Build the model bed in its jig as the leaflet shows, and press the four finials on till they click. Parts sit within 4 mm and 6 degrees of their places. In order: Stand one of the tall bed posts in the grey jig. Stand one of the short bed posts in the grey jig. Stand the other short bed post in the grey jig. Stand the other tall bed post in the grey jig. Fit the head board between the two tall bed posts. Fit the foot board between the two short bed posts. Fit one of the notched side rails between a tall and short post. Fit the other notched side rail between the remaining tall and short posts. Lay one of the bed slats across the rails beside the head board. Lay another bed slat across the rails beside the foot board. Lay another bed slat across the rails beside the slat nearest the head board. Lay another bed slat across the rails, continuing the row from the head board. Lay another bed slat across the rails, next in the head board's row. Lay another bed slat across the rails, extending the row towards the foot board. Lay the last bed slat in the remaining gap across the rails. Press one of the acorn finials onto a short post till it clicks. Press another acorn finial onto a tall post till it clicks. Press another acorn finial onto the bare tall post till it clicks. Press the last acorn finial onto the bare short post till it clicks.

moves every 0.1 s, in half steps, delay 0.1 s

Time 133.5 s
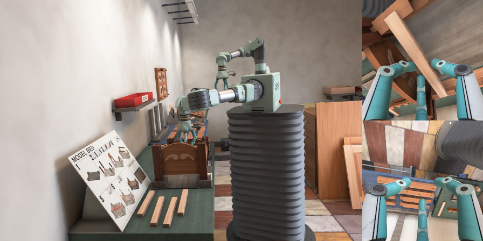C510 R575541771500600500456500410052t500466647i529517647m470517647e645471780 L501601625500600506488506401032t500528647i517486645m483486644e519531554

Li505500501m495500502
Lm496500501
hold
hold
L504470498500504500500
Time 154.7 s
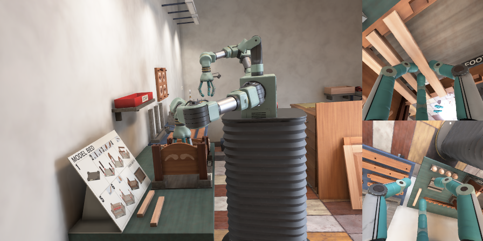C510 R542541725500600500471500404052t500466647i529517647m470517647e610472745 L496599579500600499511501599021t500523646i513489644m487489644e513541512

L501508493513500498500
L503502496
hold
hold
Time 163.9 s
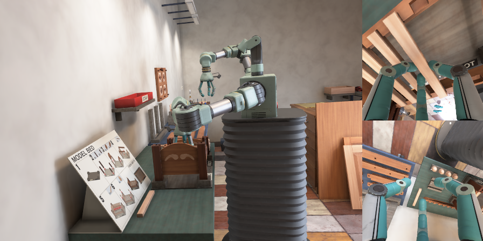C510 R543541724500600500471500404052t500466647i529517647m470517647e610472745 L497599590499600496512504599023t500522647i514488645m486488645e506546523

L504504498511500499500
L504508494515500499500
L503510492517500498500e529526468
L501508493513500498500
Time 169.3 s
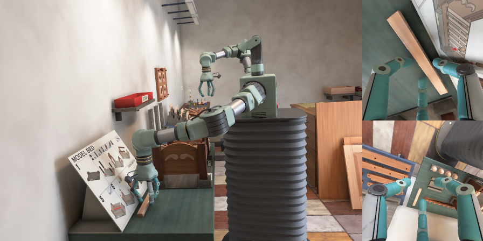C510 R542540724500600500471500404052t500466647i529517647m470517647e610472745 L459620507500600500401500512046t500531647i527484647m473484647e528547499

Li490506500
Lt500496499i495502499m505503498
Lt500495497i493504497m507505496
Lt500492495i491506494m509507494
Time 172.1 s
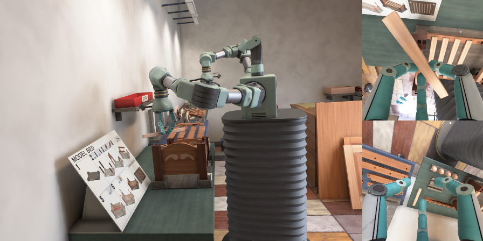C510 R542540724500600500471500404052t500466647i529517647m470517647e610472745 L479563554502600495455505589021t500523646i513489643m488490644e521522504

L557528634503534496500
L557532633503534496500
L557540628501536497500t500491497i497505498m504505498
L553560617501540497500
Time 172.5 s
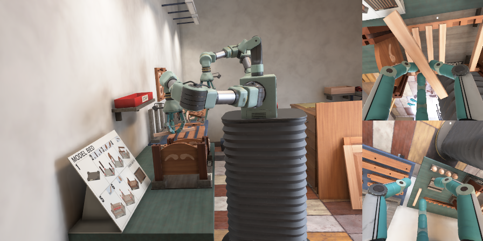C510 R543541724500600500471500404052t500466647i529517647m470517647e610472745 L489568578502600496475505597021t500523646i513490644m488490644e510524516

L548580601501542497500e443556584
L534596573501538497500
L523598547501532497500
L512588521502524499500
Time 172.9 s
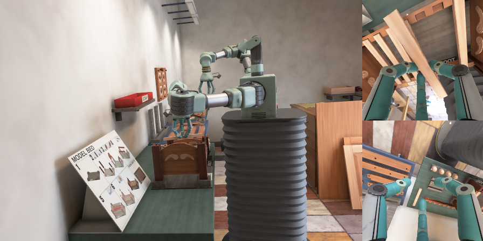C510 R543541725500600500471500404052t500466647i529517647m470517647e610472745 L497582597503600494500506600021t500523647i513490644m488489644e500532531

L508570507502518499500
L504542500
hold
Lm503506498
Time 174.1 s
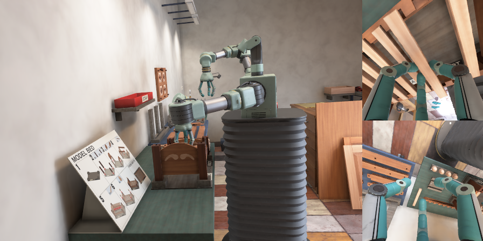C510 R543541725500600500471500404052t500466647i529517647m470517647e610472745 L499596600503600495512505599021t500523647i513490644m488489644e499540533

L501502497506498499500
L501508497510496502500
L501512497509496500500
L501512497m502507498
L500508500503500501500
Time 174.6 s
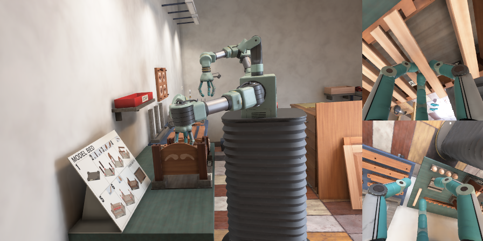C510 R543541725500600500471500404052t500466647i529517647m470517647e610472745 L499597599503600499510501599021t500523647i513490644m488489644e501542530

L498506501502502504500
L499504503501500506500m504505497
L502504504501500506500
L504502507
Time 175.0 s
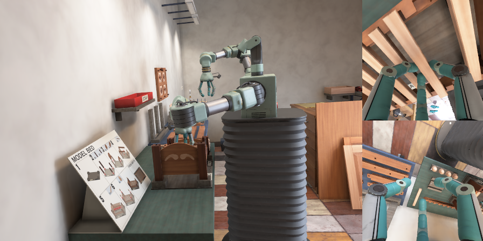C510 R543541725500600500471500404052t500466647i529517647m470517647e610472745 L498599600501600500511500599021t500523647i513490644m488490644e501543530

L505500506
L504500504503500501500
L504504498504500500500m502506498
L502508495509500500500
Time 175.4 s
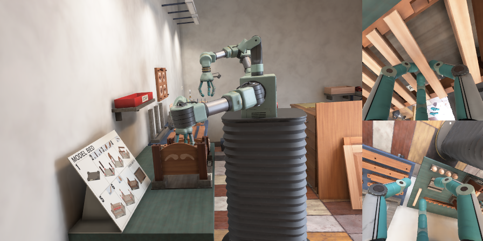C510 R543541725500600500471500404052t500466647i529517647m470517647e610472745 L499599601500600500510500599020t500523647i513489644m489489644e501544530

L502510495511500499500
L502506495
hold
hold
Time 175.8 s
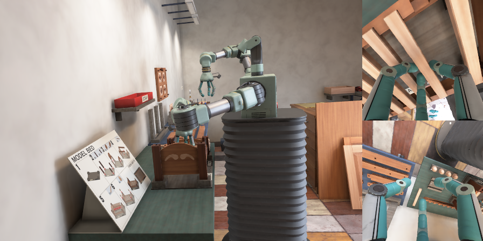C510 R543541725500600500471500404052t500466647i529517647m470517647e610472745 L499601600500600506510494599020t500523647i513489644m489489644e503546527

L502498499
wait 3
Lt500495498i498503499m501503499
L502498499500502500500t500499500i499500500m501500500
Lt500502500i501499500m499499500
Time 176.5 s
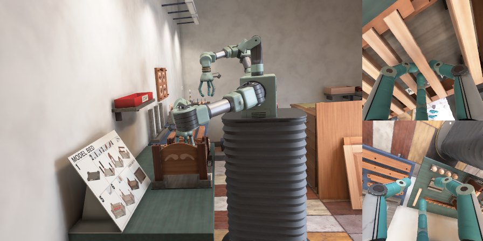C510 R543541725500600500471500404052t500466647i529517647m470517647e610472745 L499601600500600506510494599021t500523647i513489644m489489644e503546527

Lt500503500i503499500m497499500
Lt500504500i504499500m496499500
Li504499500m496499500
Li504498501m495498501
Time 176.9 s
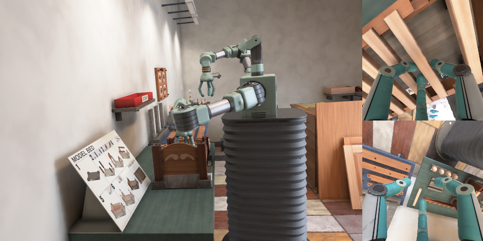C510 R543541725500600500471500404052t500466647i529517647m470517647e610472745 L499601600500600506511494599027t500527647i516488644m486488644e503546527

L502494499i505499502m494499502
L502474499i505499502m494499502
L502450499i505500502m495500502
L502422499m496500501
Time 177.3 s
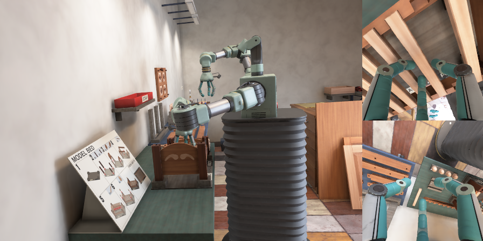C510 R543541725500600500471500404052t500466647i529517647m470517647e610472745 L498599600500600506511494599035t500528647i521487646m480487646e503546527

L502406499
L502390499
L502382499
L504384498
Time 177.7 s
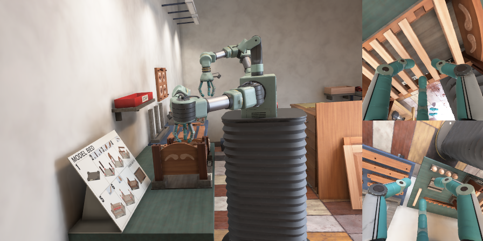C510 R543541725500600500471500404052t500466647i529517647m470517647e610472745 L498583600500600506511494599038t500528647i523487647m477487646e502537527

L504396498
L502416499
L502434499
L502460499
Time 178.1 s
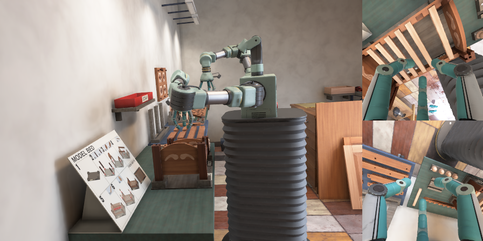C510 R543541725500600500471500404052t500466647i529517647m470517647e610472745 L499565600500600506511494599038t500528647i523487647m477487646e501525529

L502480499
hold
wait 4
L502500499
hold
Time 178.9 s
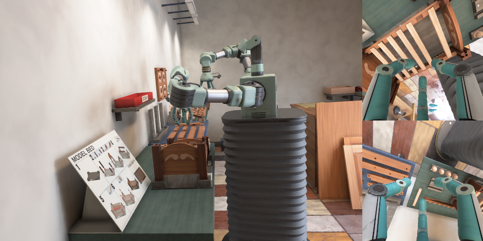C510 R543541725500600500471500404052t500466647i529517647m470517647e610472745 L499562600500600506511494599038t500528647i523487647m477487646e501522529

hold
hold
L504498498
B500502505
B499504515
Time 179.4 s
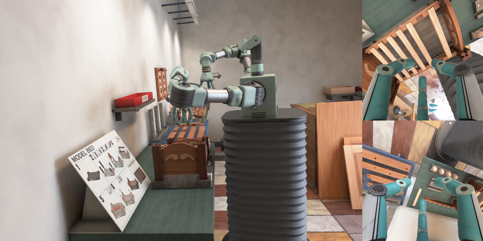C510 R543541725500600500471500404052t500466647i529517647m470517647e610472745 L499562600500600506511494599038t500528647i523487647m477487646e501522529

B497508526
B496511537
B495514546
B494516555
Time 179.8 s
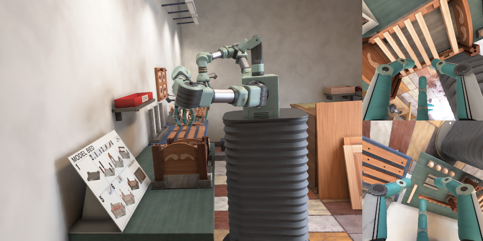C510 R534541716500600500480500402052t500466647i529517647m470517647e602472742 L501562588500600506503494600038t500528647i523487647m477487646e508522519

B493518563
B492520570
B492521576
B491522580
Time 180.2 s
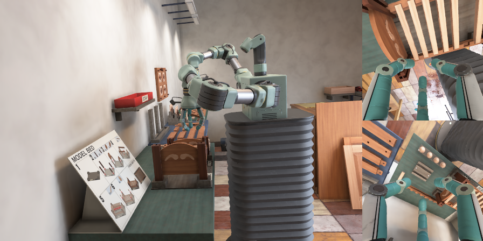C510 R519541692500600500498500400052t500466647i529517647m470517647e581472731 L510562560499600505484494599038t500528647i523487647m477487646e528522496

B491523583
B490524583
B491524583
B491523581
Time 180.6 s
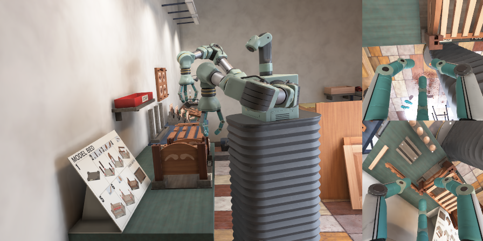C510 R506541659500600500522500402052t500466647i529517647m470517647e557472712 L529562529497600505461494592038t500528647i523487647m477487646e561522471

B492522578
B492521573
B493519567
B493517559
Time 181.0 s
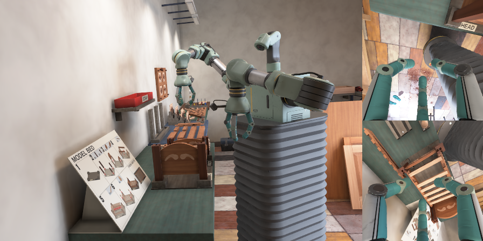C510 R502541626500600500543500410052t500466647i529517647m470517647e539472689 L552562504496600505442494581038t500528647i523487647m477487646e598522454

B494515551
B496512542
B497509532
L497498504500500500500 B498506520
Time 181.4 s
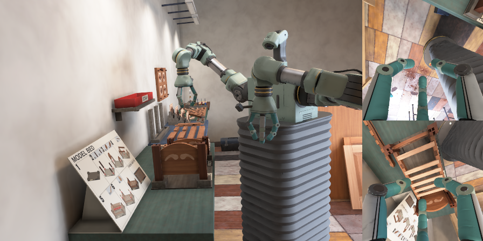C510 R503540605500600500555500417052t500466647i529517647m470517647e530472671 L570562491495600504431494572038t500528647i523487647m477487646e624522448

B499503509
hold
L500496504
hold
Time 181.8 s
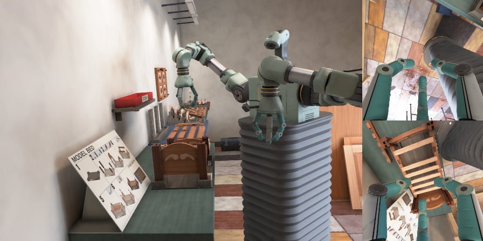C510 R503541601500600500557500418052t500466647i529517647m470517647e529472666 L573562489495600504429494570038t500528647i523487647m477487646e631522447

hold
hold
R501498520500504500500
R495504545500510500500
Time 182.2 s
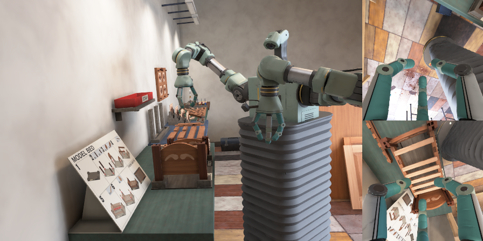C510 R503541601500600500557500418052t500466647i529517647m470517647e529472667 L573562490495600504429494570038t500528647i523487647m477487646e630522447

R489526577500514500500
R484548599500516500500
R481566614500518500500
R480574622501518502500
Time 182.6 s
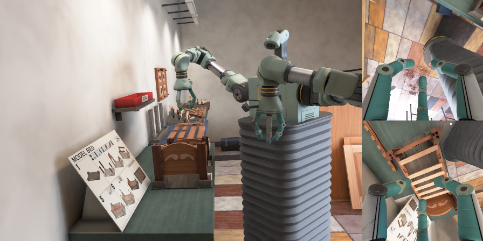C510 R501546615501600500550499414052t500466647i529517647m470517647e531477676 L573562489495600504429494570038t500528647i523487647m477487646e630522447

R479576624501520502500
R480576626503520501500
R480576626503520501500
R480576626503520501500
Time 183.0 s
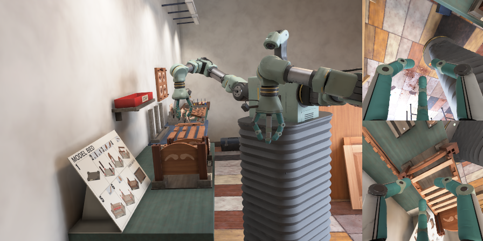C510 R496560637500600499540499408052t500466647i530517647m470517647e536493693 L573562490495600504429494570038t500528647i523487647m477487646e630522447

R480576626503518501500
R481576628503518501500
R481576628503520501500
R481576628503520501500
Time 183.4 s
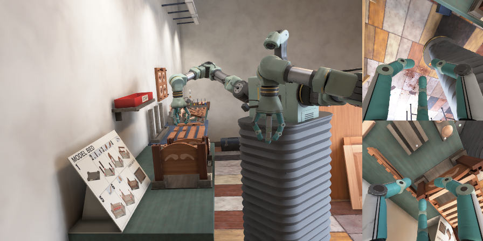C510 R492574658500600499529499404052t500466647i530517647m470517647e545499702 L573562490495600504429494570038t500528647i523487647m477487646e630522447

R481576625501520502500
R480576626501520502500
R481576625501520502500
R479576624503520501500
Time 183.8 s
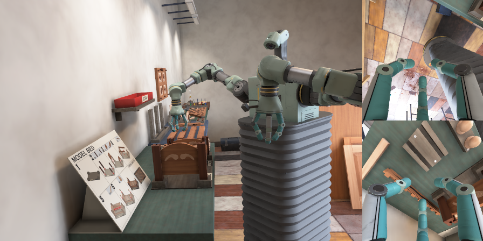C510 R488588681500600499517499401052t500466647i530517647m470517647e549502705 L573562490495600504429494570038t500528647i523487647m477487646e630522447

R476574623503520501500
R468574621503520501500
R451568613501520502500
R432564601501522502500
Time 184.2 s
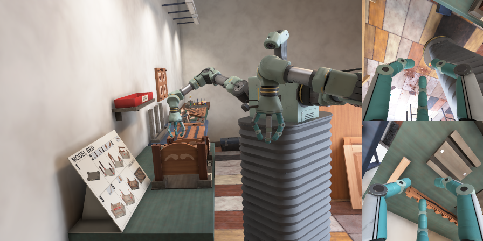C510 R483602703500600500505500400052t500466647i530517647m470517647e547509706 L573562490495600504429494570038t500528647i523487647m477487646e630522447

R413548576501520502500
R407538551503518501500
R421530526503514501500
R447530510502512499500
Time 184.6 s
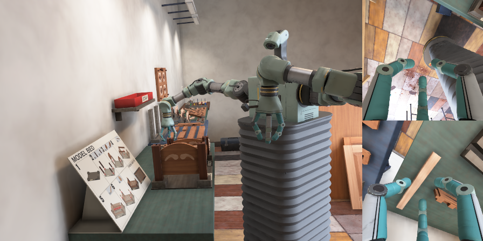C510 R468611716500600500493500400052t500466647i530517647m470517647e534524702 L573562490495600504429494570038t500528647i523487647m477487646e631522447

R473520504500508500500
R491508500
hold
hold
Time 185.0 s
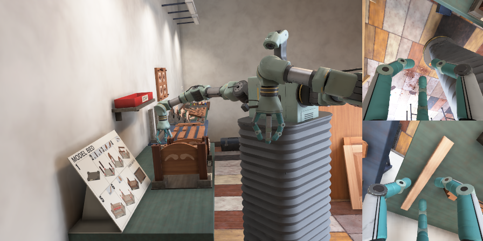C510 R463615717500600500489500401052t500466647i530517647m470517647e527535697 L573562490495600504429494570038t500528647i523487647m477487646e631522447

R504496498501500502500
hold
hold
hold
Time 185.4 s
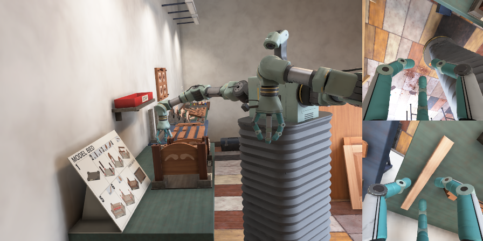C510 R463615717500600500489500401052t500466647i530517647m470517647e527534698 L573562490495600504429494570038t500528647i523487647m477487646e631522447

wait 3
R504496498
hold
hold
R504496498
hold
hold
R504510498
R504526498t500504500i496498500m504498500
R504534498t500512500i489494500m511494500
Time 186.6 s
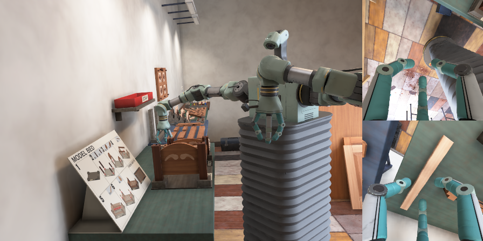C510 R463616717500600500489500401052t500466647i529517647m470517647e527534698 L573562490495600504429494570038t500528647i523487647m477487646e631522447

R503530501t500512500
R503516501
R504506500t500504499i494497498m506497498
Rt500506497i493495496m507495496
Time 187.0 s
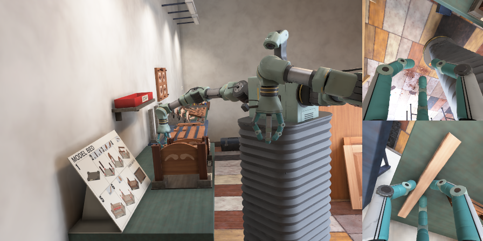C510 R463621717500600500489500401030t500477647i520512647m480512647e526537696 L573562490495600504429494570038t500528647i523487647m477487646e631522447

Rt500508496i491493495m509493495
Ri493494496
R502492499t500509497i492494497m508494497
R502468499
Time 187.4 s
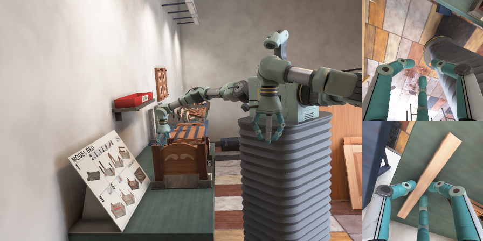C510 R463622717500600500489500401024t500477646i515511644m485510645e526537697 L573562490495600504429494570038t500528647i523487647m477487646e631522447

R502438499499500498500
R506404495
R512384488
R525370470
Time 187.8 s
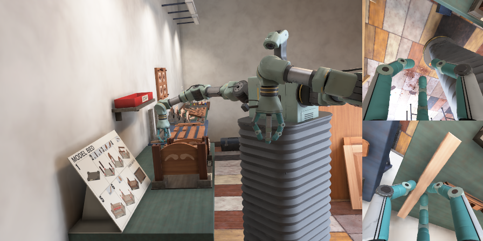C510 R463611716501600500489500401021t500477647i512510644m488510644e528534698 L573562490495600504429494570038t500528647i523487647m477487646e631522447

R540372451e554428533
R558388427497500499500
R571410409
R582432395
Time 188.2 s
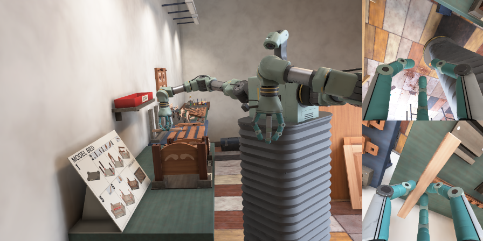C510 R470590707500600499488500401020t500477647i512510644m488510644e537520704 L573562490495600504429494570038t500528647i523487647m477487646e631522447

R585446387
R587454383496500497500
R588458381e541474511
R586462380e531486509
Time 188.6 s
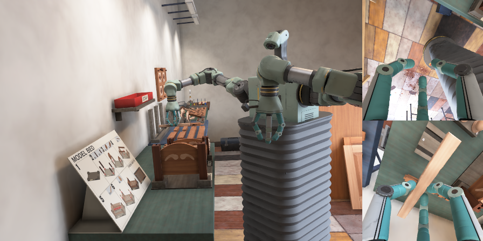C510 R484580688501600499488499401020t500477647i512510644m488510644e549509707 L573562490495600504429494570038t500528647i523487647m477487646e630522447

R581466375
R572474371496500497500
R560484363
R543500356
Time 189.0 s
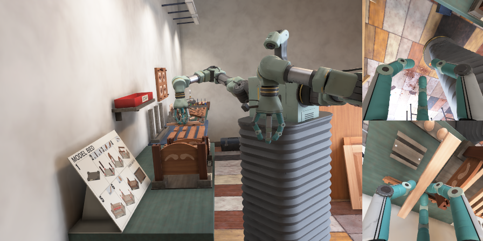C510 R498575666501600498488498401020t500477647i512510644m488510644e554507709 L573562490495600504429494570038t500528647i523487647m477487646e630522447

R526514353
R512526353496500497500
R503534356
R496538357
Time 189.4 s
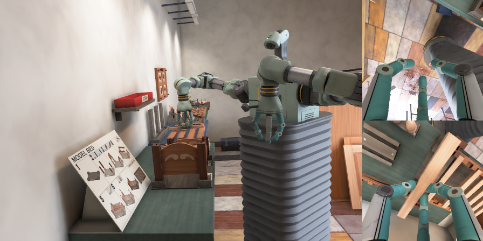C510 R502578640502600497488498401020t500477647i512510644m488510644e538517704 L573562490495600504429494570038t500528647i523487647m477487646e630522447

R494540360e374658388
R494548376497502499500
R495554400
R500560437498500501500
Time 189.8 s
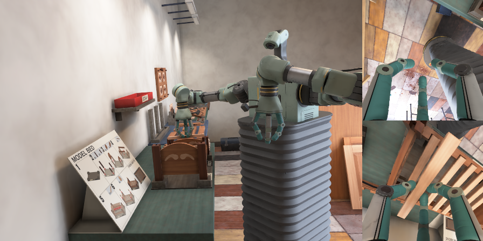C510 R500586616503600496488497401020t500477647i512510644m488510644e516543687 L573562490495600504429494570038t500528647i523487647m477487646e630522447

R503556470
R505538491
R504518498
hold
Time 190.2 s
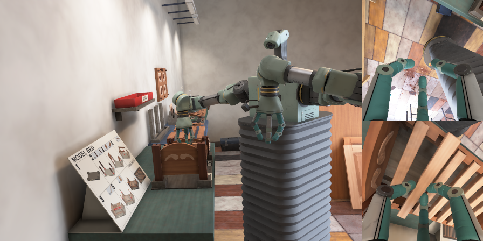C510 R500595610503600496488496401020t500477647i512510644m488510644e513551680 L573562490495600504429494570038t500528647i523487647m477487646e631522447

hold
hold
hold
hold
R502498504
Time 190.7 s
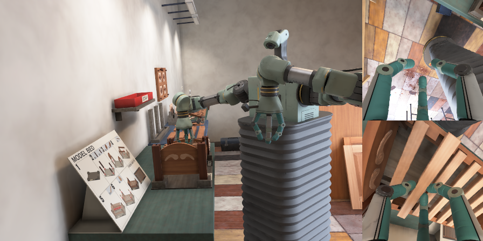C510 R500596610503600496488496401020t500477647i512510644m488510644e513552680 L573562489495600504429494570038t500528647i523487647m477487646e631522447

hold
hold
hold
R503502501
R502506499
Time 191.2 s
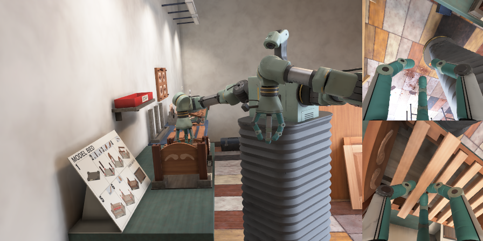C510 R500596611503600495488496401020t500477647i512510644m488510644e513551680 L573562490495600504429494570038t500528647i523487647m477487646e630522447

R502510499
R502510499
R501508502501498502500
R499506503502500504500
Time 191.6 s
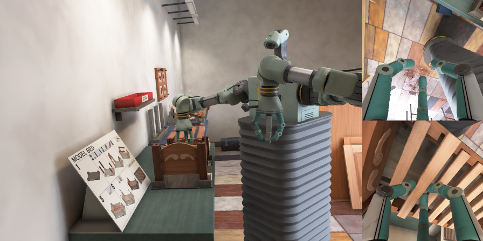C510 R500598610503600496488496401020t500477647i512510644m488510644e513552680 L573562490495600504429494570038t500528647i523487647m477487646e630522447

R500504504501500506500
R501502506501500506500
R504500507
R504500509
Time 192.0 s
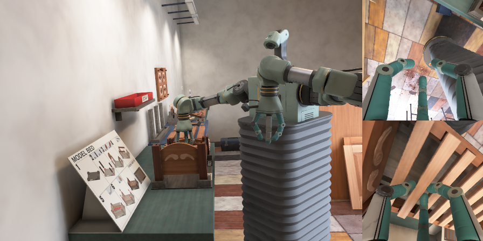C510 R499599611500600496489496401020t500477647i512510644m488510644e514552681 L573562490495600504429494570038t500528647i523487647m477487646e630522447

R504502504504500500500
R504504500508500498500
R504508496513500498500
R502510495515500499500
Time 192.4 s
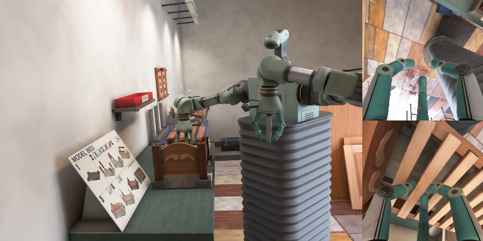C510 R500600612500600499489499401020t500477647i511511644m489511644e514552681 L573562489495600504429494570038t500528647i523487647m477487646e631522447

R502508495
R501502497
hold
hold
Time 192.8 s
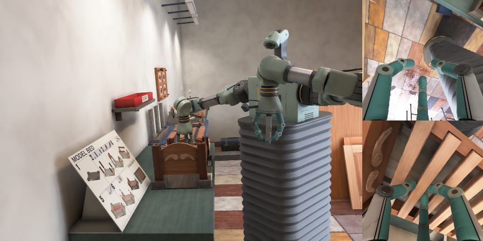C510 R499601611500600505489505401020t500477647i511511644m489511644e511554676 L573562489495600504429494570038t500528647i523487647m477487646e630522447

Rt500505499i499497499m502497499
R503498501500502500500t500501500i499500500m501500500
Rt500499500i501501500m499501500
Rt500497499i503501500m497501500
Rt500496499i504502500m496501500
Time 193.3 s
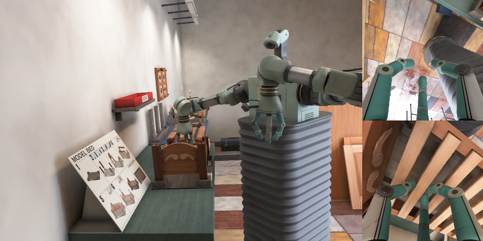C510 R499601611500600505488505401022t500476647i512512645m488512645e511554677 L573562490495600504429494570038t500528647i523487647m477487646e630522447

Rt500495500i508502501m492502501
Rt500498500i508502501m492502501
R503492501i507501501m493501501
R503470501t500501500i505500501m495501501
